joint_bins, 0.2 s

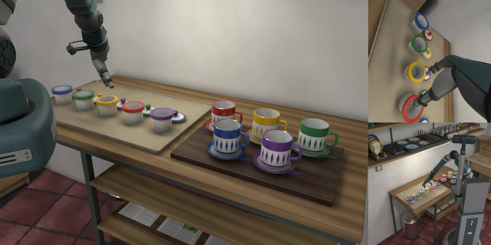R joints -58 33 112 7 -35, 346 445 136, 26 -23 -94, 6 97 -22, 86, tips 15 -4 125, 21 95 127, 4 98 125. Torso joints 734. Base. Camera 162 -597 484, 37 82 -44, 91 -41 0

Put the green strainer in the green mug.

116 138 119 117 166 229 128 128 128 128 128 128 128 128 128 128 128 128 128
